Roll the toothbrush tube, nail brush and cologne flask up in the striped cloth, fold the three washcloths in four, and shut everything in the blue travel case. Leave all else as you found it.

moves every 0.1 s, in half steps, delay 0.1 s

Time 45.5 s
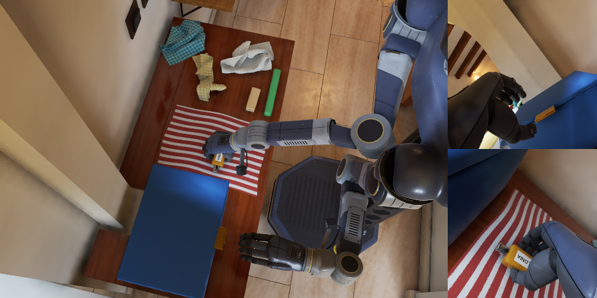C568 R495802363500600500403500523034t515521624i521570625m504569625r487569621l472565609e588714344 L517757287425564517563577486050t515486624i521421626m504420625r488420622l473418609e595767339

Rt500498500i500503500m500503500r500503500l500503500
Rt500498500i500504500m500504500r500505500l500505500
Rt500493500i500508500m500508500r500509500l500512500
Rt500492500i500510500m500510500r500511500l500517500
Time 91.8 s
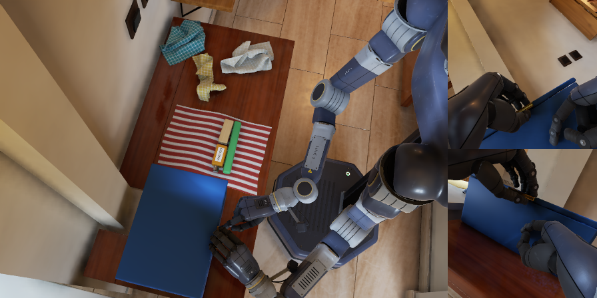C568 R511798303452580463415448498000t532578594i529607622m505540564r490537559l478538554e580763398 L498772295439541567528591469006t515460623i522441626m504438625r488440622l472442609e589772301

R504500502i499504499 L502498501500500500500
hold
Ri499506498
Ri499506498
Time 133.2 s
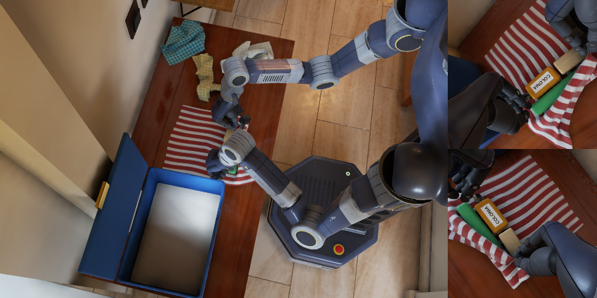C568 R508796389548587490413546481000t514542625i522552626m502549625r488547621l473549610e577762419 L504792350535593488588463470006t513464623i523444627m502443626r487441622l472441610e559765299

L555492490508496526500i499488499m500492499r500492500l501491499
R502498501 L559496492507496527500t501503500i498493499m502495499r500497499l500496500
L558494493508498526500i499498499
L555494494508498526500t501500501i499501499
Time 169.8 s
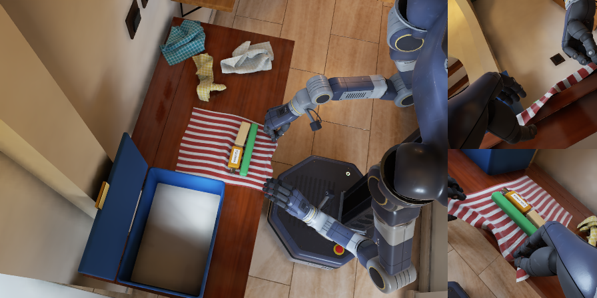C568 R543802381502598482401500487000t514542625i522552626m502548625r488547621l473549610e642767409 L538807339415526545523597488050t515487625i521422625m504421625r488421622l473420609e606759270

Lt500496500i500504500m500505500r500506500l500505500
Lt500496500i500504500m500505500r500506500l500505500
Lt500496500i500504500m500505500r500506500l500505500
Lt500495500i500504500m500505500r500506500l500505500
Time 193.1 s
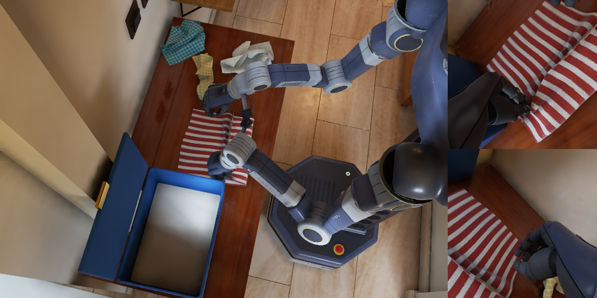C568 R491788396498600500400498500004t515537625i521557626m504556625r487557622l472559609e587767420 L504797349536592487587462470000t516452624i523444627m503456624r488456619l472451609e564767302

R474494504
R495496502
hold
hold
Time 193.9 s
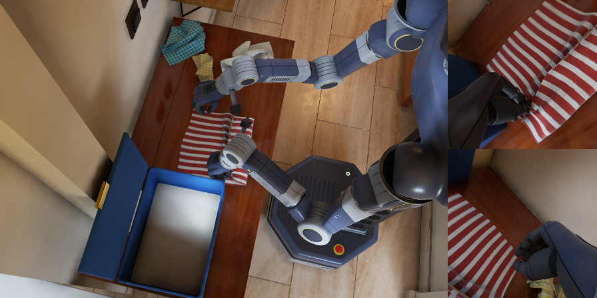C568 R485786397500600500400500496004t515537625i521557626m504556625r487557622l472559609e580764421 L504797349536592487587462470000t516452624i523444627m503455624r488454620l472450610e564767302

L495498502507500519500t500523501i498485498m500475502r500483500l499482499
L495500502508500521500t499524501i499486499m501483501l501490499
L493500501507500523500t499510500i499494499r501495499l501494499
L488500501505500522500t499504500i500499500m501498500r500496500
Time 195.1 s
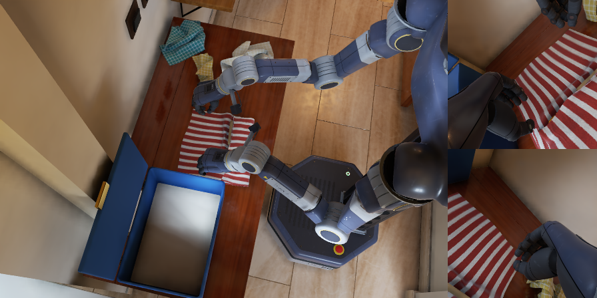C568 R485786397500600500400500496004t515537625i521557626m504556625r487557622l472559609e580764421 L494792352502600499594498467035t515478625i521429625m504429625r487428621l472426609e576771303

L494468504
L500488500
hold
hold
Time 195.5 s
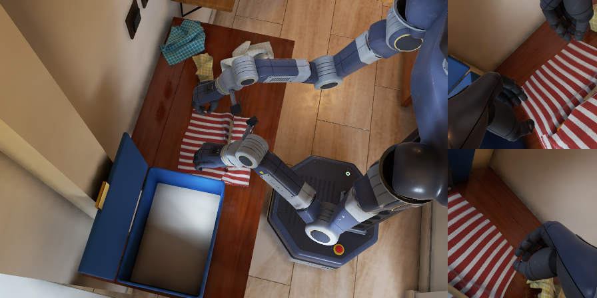C568 R485786397500600500400500496004t515537625i521557626m504556625r487557622l472559609e580764421 L491785353501600499594499467034t515478625i521429625m504429625r487428622l472426609e570769302

L502500501
hold
R500502500t500492500i500507500m500508501r500508500l500507500 L500498500t500502500i500498500m500497500r500497500l500497500
R496508498500502500500t500484500i500514500m500515500r500516500l500512500 L496496500
R495512498500504500500t500484500i500515500m500513500l499515500 L490496502i500498500
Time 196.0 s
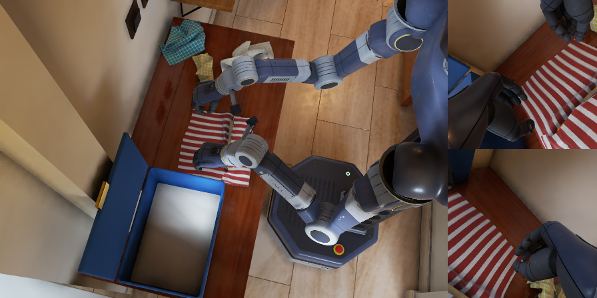C568 R485787397500600500400500496011t515534625i521560625m504560625r487561622l472562609e580764421 L491785353501600499594499467036t515479624i521428625m504427625r487427622l472425609e570769302

R495512498500504500500i500511500m500511500r500509500l501510500 L490496502
R497510497r500504500l501507500 L490494502500502500500
R497510497500502500500 L491494500
R497512497500504500500 L491496500e484494493
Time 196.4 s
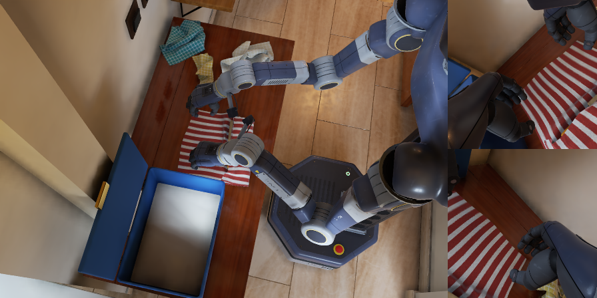C568 R483790396500600500400500499038t515520625i521574626m504573625r487574622l473576609e580764420 L489784354501600499594498466039t515480624i521426625m504426625r487425622l472423609e567768302

R495512498500504500500 L492496503
R496512498500504500500 L490496502
R496510498499504502500 L490494502500502500500
R496512498499504502500 L491494500
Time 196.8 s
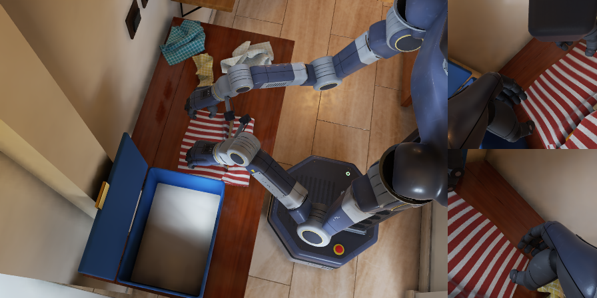C568 R482793395500600500400500502039t515520625i521574626m504574626r487574622l473576609e579764420 L486783354501600499594498466039t515480624i521426625m504426625r487425622l472423609e564767301

R496512498500504500500 L493496501
R496510498 L492496503
R496510498500502500500 L490494502502502501500
R496512498500504500500 L490494502
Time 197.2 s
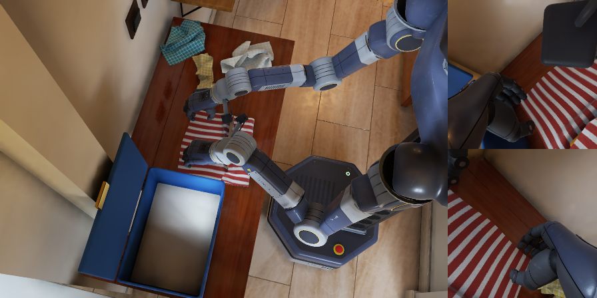C568 R481796395500600500400500504039t515520625i521574626m504574626r487574622l473577609e579764419 L484783354501600499594498465039t515480624i521426625m504426625r487425622l472423609e561766301

R495512498500504500500 L491496500
R496512498500504500500 L492496503
R496512498 L492494503500502500500
R497508497499502502500 L495494502
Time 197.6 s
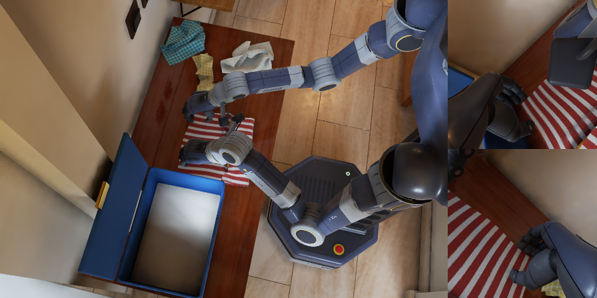C568 R479799394500600500400500507039t515520625i521574626m504574626r487574622l473577609e578763418 L481782355501600500594499465039t515480624i521426625m504426625r487425622l472423609e559765301

R501502498 L497498501
hold
R502498501 L503498499
hold
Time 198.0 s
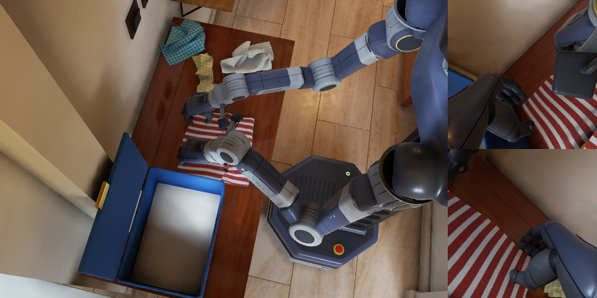C568 R479800394500600499400500508039t515520625i521574626m504574626r487574622l473577609e578763418 L480782355501600499593499464039t515480624i521426625m504426625r487425622l472423609e558764301

R502502501
R502508501
R502514501
R503516499
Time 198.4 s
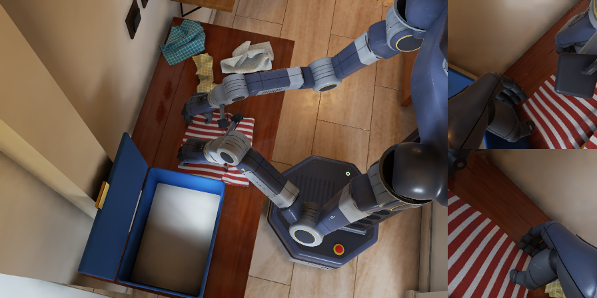C568 R479801394500600499400500508039t515520625i521574626m504574626r487574622l473577609e578763418 L480781355501600499593499464039t515480624i521426625m504426625r487425622l472423609e558764301

R503512499
hold
hold
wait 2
R502502501
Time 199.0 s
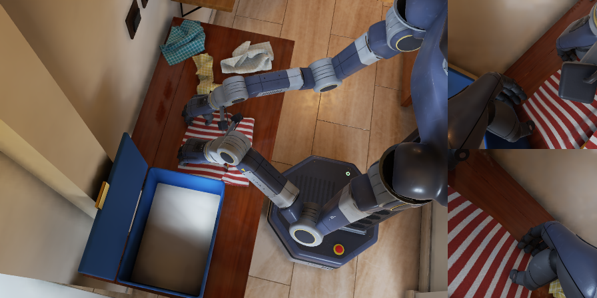C568 R479803394500600499400500508039t515520625i521574626m504574626r487574622l473577609e579764418 L480781355501600499593499464039t515480624i521426625m504426625r487425622l472423609e558764301

hold
R502502501
hold
R504504502t500500499
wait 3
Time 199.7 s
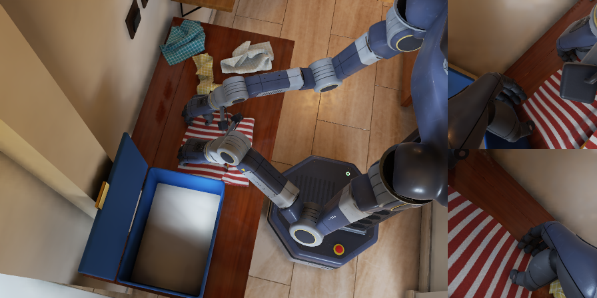C568 R479803394499600499400499508039t515520624i521574625m504574625r487574622l473577609e579764418 L480781355501600499593499464039t515480624i521426625m504426625r487425622l472423609e558764301

hold
hold
R503504499m501501500
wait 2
R504504502501500498500t500500501
Rt500504500i500495500m499496500r500494500l500496500
R506504501
R509504500t500505500i500495500m499496500r500494500
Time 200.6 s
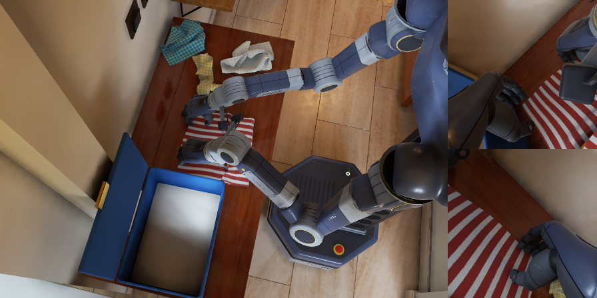C568 R479803394499600500400499508036t515521624i521572625m504572625r487571622l473575609e579764418 L480781355501600499593499464039t515480624i521426625m504426625r487425622l472423609e558764301

R511504500t500504500i500495500m500496500r500494500l500496500
R511506500i500495500m500496500r500494500l500496500
R511506500t500504500i500495500m500496500r500494500l500495500
R511506500i500495500m500496500r500494500l500495500
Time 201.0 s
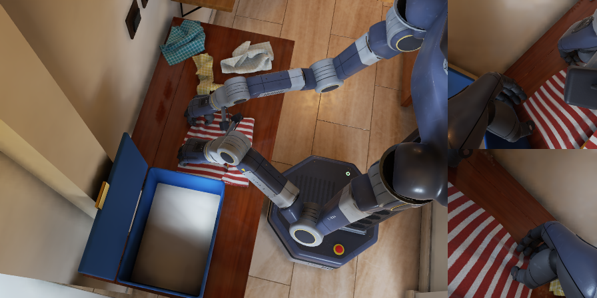C568 R480803394499600500400499508026t515526624i521566625m504567625r487564622l473570609e580764418 L480781355501600499593499464039t515480624i521426625m504426625r487425622l472423609e558764301

R511506500t500503500i500495500m500496500r500494500l500495500
R512506499t500503500i500494500m500496500r500494500l500495500
R512506499t500504500i500494500m500495500r500494499l500495500
R512508499i500494500m500495500r500494499l500495500
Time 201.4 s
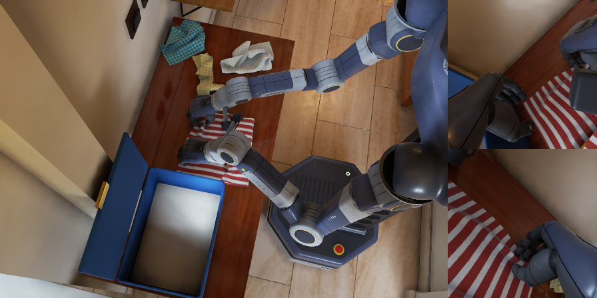C568 R481803394499600500400499508016t515530624i521560626m504562625r487556622l473563609e581765418 L480781355501600499593499464039t515480624i521426625m504426625r487425622l472423609e558764301

R511508500t500504500i500494500m500495500r500494500l500494500
R513506501t500504500i500494500m500495500r500495500l500494500
R513506501t500504500i500494499m500495500r500495500l500494500
R511508500t500504500i500494499m500495500l500494500
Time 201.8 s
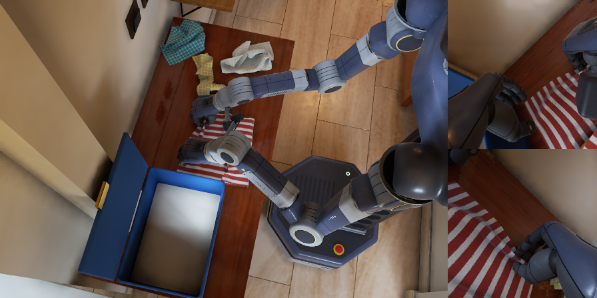C568 R483803394499600499400499508005t515535624i521553626m504556625r487549622l472556610e582765418 L480781355501600499593499464039t515480624i521426625m504426625r487425622l472423609e558764301

Rt500504500i500495499m500495500l500494500
R508506501t500504500i500496499m500495500
Rt500505500m500495500
Rt500503500i500498499m500497500
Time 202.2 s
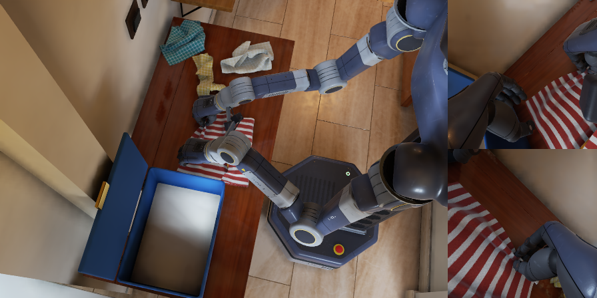C568 R484803394499600500400499508000t515537625i521551626m504550625r487547622l472550610e583766418 L480781355501600499593499464039t515480624i521426625m504426625r487425622l472423609e558764301

R504508500t501514495i499490496m501497498
Rt503526489i498483493m501493496
Rt504532484i497480491m501491495
hold
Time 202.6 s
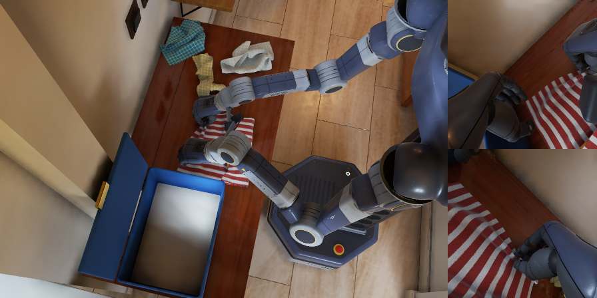C568 R484803394499600499400499508000t514539625i519551626m504549625r487547621l472549610e583766418 L481781355501600499593499464039t515480624i521426625m504426625r487425622l472423609e558764301

Ri500480491
hold
hold
R505506502496496498500 L495504502
R505504504490490498500 L489508504
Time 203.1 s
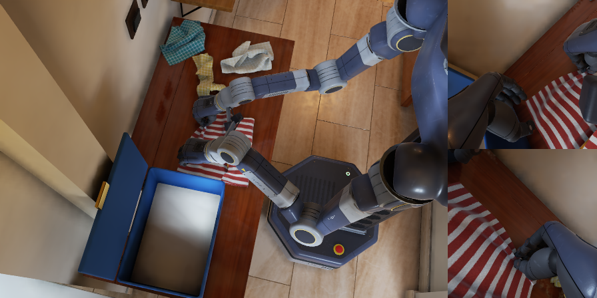C568 R484803394500600500400500508000t515539624i521551626m504549625r487547621l472549610e583766418 L481781355501600499593499464039t515480624i521426625m504426625r487425622l472423609e558764301

R505502504487488499500 L489510506500498500500
R507500503487486501500m501492496 L489512506
R507498503487486501500 L489510506
R505496504487488499500 L491510505
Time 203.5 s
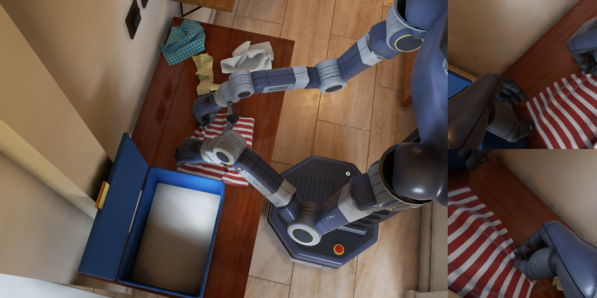C568 R484803394501600491400500499000t514539624i521551626m504549625r487547621l472549610e584766419 L477784356502600499594498465039t515480624i521426625m504426625r487425622l472423609e556764301

R503496503487488499500 L489510504499498502500
R504494502487488501500 L489510504
R502494501491492500500 L494512504
L497518501
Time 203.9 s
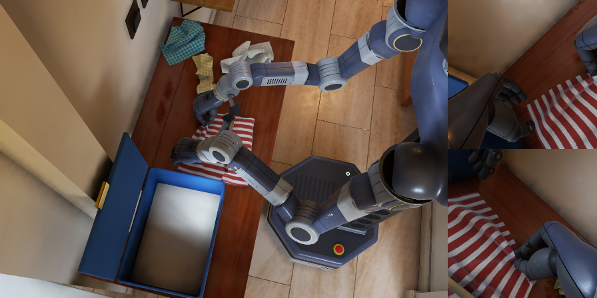C568 R485803394502598482401500489000t514539624i521551626m503549625r487547621l472549610e585766421 L475786357501600499594499466039t515480624i521426625m504426625r487425622l472423609e555763302

L499520502
L499520502500498500500
L499518502
L499520502
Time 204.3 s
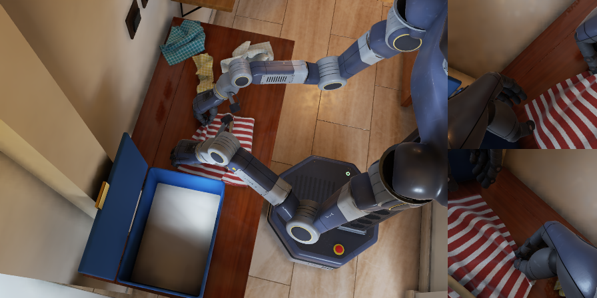C568 R485802394503598481401501488000t514539624i521551626m503549625r487547621l472549610e585766421 L474791357501600499594499466039t515480624i521426625m504426625r487425622l472423609e556764302

L499520502
L500520500
L500520500
L499518502500498500500
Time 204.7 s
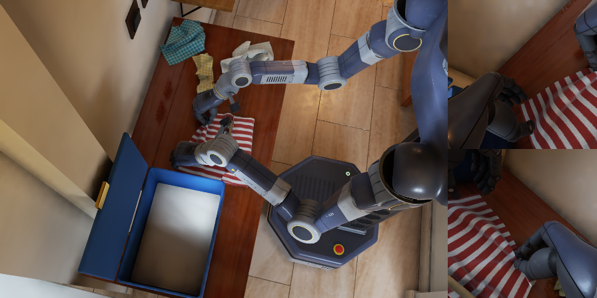C568 R485802394503598481401500488000t514539624i521551626m503549625r487547621l472549610e585766421 L473796358501600499594499466039t515480624i521426625m504426625r487425622l472423609e557764302

L499518502
L497518501
hold
hold
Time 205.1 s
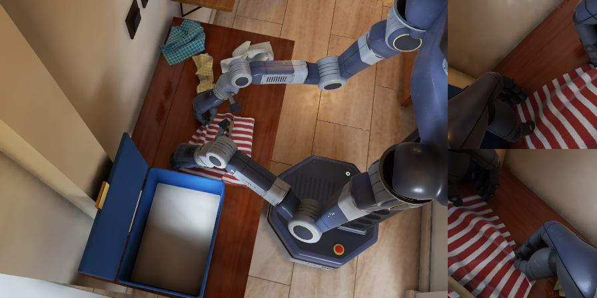C568 R485802394503598481401500488000t514539624i521551626m503549625r487547621l472549610e585766421 L472800358501600499594498467039t515480624i521426625m504426625r487425622l472423609e558765303

L503498499
hold
hold
hold
L504506502
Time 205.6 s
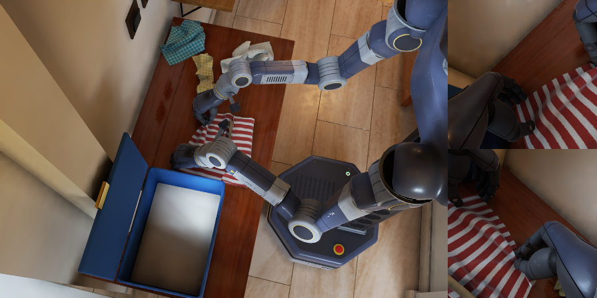C568 R485802394503598481401500488000t514539624i521551626m503549625r487547621l472549610e585766421 L472800358501600499594499467039t515480624i521426625m504426625r487425622l472423609e558765303

L505514502
L508518501
L508516501
hold
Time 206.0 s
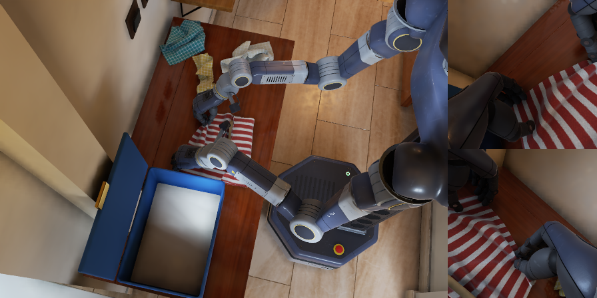C568 R485802394503598481401501488000t514539624i521551626m503549625r487547621l472549610e585766421 L473803358501600499594499467039t515480624i521426625m504426625r487425622l472423609e559765303

L504506500
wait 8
Li500499501
hold
L504508500m499500500
L504508500
Lm499500500
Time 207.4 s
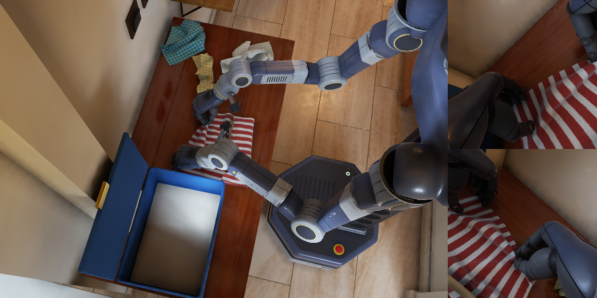C568 R485802394503598481401500488000t514539624i521551626m503549625r487547621l472549610e585766421 L473803358500600500595500467039t515480624i521427626m503426625r487425622l472423609e560766303

Lm501500500
Li501498500m501500500
L504506500
hold
Lt500498500i500501500m500502500r500502500l500503500
L506506501t500495500i500505500m500505500r500505500l500506500
L509506500t500495500
L510506498t500495500i500505500m500505500r500505500l500506500
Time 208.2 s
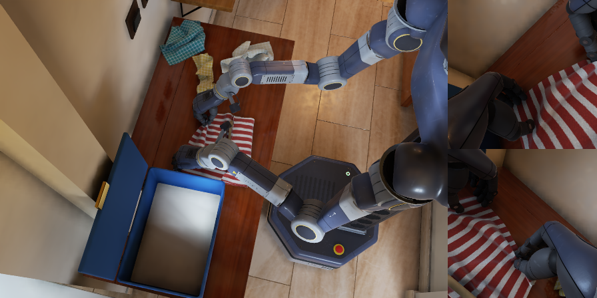C568 R485802394503598481401500488000t514539624i521551626m503549625r487547621l472549610e585766421 L474804359500600500595500467034t515477624i521428625m504429625r487428622l472428609e560766303

L511506496t500495500i500505500m500505500r500505500l500505500
L511506496i500505500m500505500r500505500l500505500
L511506496t500495500i500505500m500505500r500505500l500505500
L512506497t500495500i500505500m500505500r500505500l500505500
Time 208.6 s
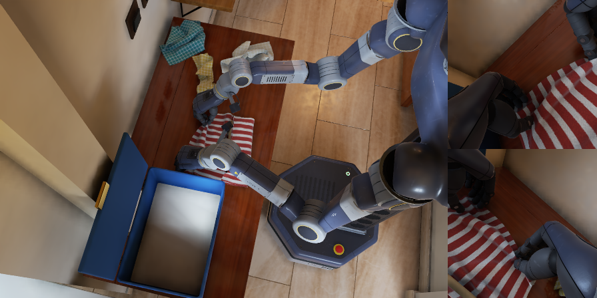C568 R485802394503598481401500488000t514539624i521551626m503549625r487547621l472549610e585766421 L475803358500600500595500467023t515472625i521433625m504435625r487434622l472434609e561766303

L512506497i500505500m500505500r500505500l500505500
L510508498t500495500i500505500m500505500r500505500l501505500
L510508498t500495500i500505500m500505500r500505500l501505500
L512508497t500495500i500505500m500505500r500505500l500505500
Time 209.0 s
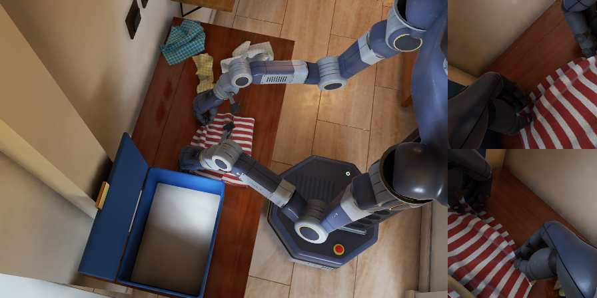C568 R485802394503598481401500488000t514539624i521551626m503549625r487547621l472549610e585766421 L476803358500600500595500467012t515466625i521439625m504441625r487441622l472440609e562767303

L512508497t500495500i500505500m500505500r500505500l500504500
L511508496t500495500i500505500m500505500r500505500l500504500
L511508496t500495500i500505500m500505500r500505500l500505500
L511508496t500494500i500505500m500505500r500505500l500505500
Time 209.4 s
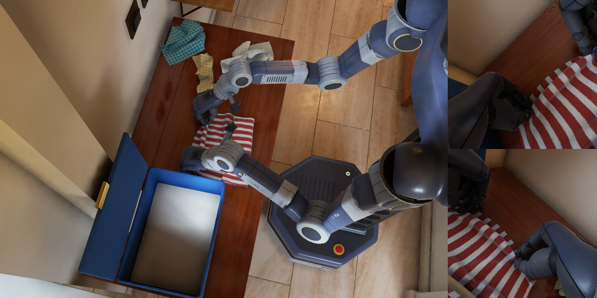C568 R485802394503598481401500488000t514539624i521551626m503549625r487547621l472549610e585766421 L477803357500600500594500467000t515460625i521445626m504447626r487447622l472446609e564767303

Lt500494500i500506500m500506500r500506500l500505500
Lt500493499i500507498
L505508498t500495498i500504499m500503499
L505508498t502480493i499511496m500507496
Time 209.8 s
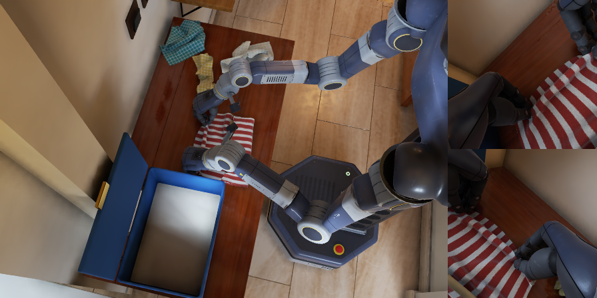C568 R485802394503598481401500488000t514539624i521551626m503549625r487547621l472549610e585766421 L478803357500600499594500467000t515460626i522448626m504450627r487453622l472451609e564768303

Lt503468487i498516493m501510495
Lt504462482i497520491m501512494
hold
hold
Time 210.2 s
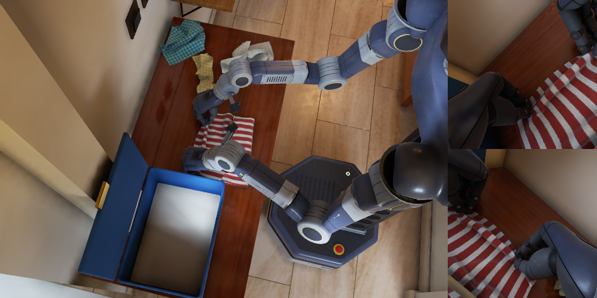C568 R485802394503598481401500488000t514539624i521551626m503549625r487547621l472549610e585766421 L478803357500600499594499467000t515458626i523450625m507450626r487453622l472451609e564768303

hold
Lt504463483
L504506500
R503496499 L504502500
R503490497 L506494501
R503486497 L506488501
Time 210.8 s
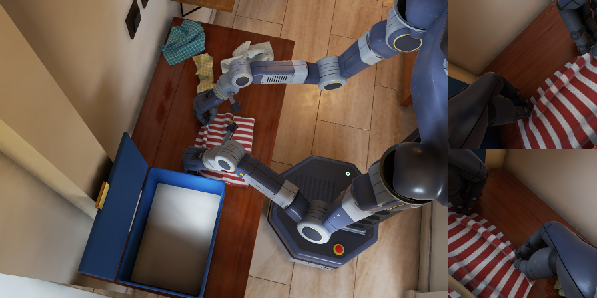C568 R485802394503598481401500488000t514539624i521551626m503549625r487547621l472549610e585766421 L478803357501600499594499467000t515457626i523450626m509449627r487453622l472451609e564768303

R505486498 L506482501502498501500
R505484498 L506480501
R505486498 L506482501
R503492497 L504488500
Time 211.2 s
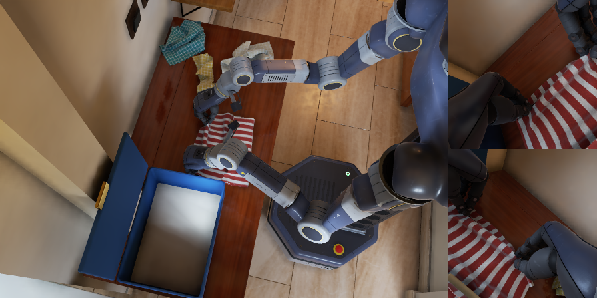C568 R486799393503598481401500488000t514539624i521551626m503549625r487547621l472549610e585766421 L480800357501600500595499468000t514454625i523451625m509448628r487453622l472451609e565768303

R501496498
hold
Lt501503500i498499500m495502497r500496500l500496500
L502498501i499498500m495501497
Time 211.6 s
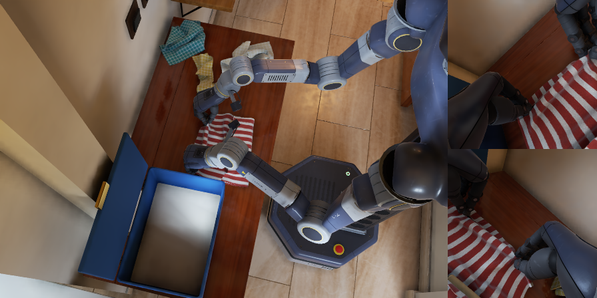C568 R485798393503598481401501488000t514539624i521551626m503549625r487547621l472549610e584766421 L480799357501600500595499468000t514454625i523451625m508448628r487453622l472451609e564768303

Lt501503499m496501498
Lt502496497i500502499m499502498
Li500503499
Lt502496498i500502499
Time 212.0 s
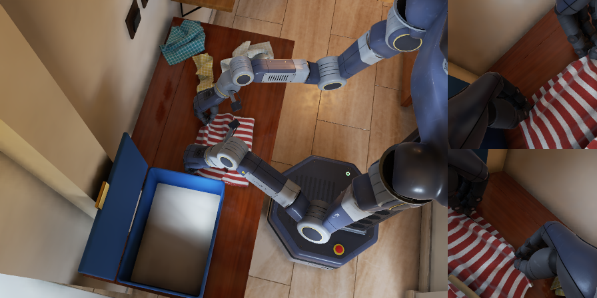C568 R486798393503598481401500488000t514539624i521551626m503549625r487547621l472549610e584766421 L480799357501600500595499468000t513456623i522449625m503449625r487450622l472447609e564768303

R503498499 Lt502497499i500502500
R506492501 L505492498m501502500
R509488500 L511486496
R512486499 L512484497
R512486499 L512486497t502498499i499501499
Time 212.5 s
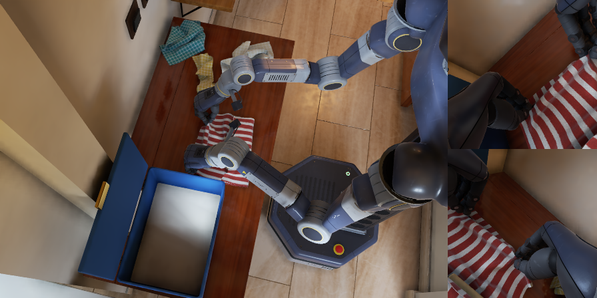C568 R486797393503598481401500488000t514539624i521551626m503549625r487547621l472549610e585766421 L481797357501600500595499468000t513457623i522450626m504449626r487450622l472447609e565768303

R512484499 L512484497
R513484499499500502500 L515482496502500501500
R514482498 L517480497501500503500t502496499i500499500
R515480496500500504500 L519480498500500504500m500501499
